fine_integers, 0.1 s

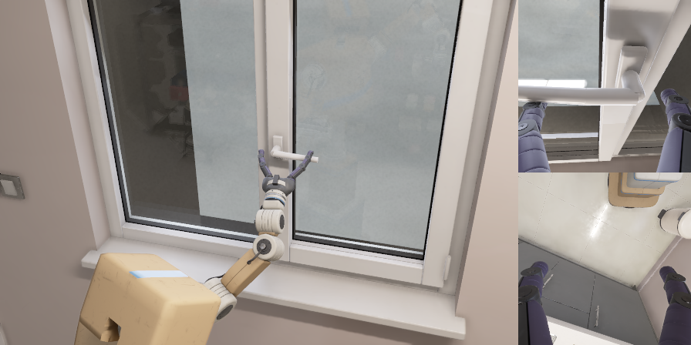R 357 -281 1361, 0 0 -100, 0 100 0, 126, tips 0 -74 146, 0 74 147. L 397 773 1559, 33 85 40, -92 39 -9, 126, tips 0 74 146, 0 -74 146. Camera 143 -685 2342, 10 86 -50, 99 -13 -3
35713,-28078,136065,3,-31401,-1,12610,0,-7437,14613,0,7361,14675,39659,77299,155921,-7328,9651,9805,12610,0,7424,14599,0,-7446,14644

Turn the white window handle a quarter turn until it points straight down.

35736,-28242,136011,3,-31400,-10,12610,0,-7436,14613,0,7360,14675,39736,77708,153022,-7217,10157,10134,12610,0,7422,14561,0,-7410,14652
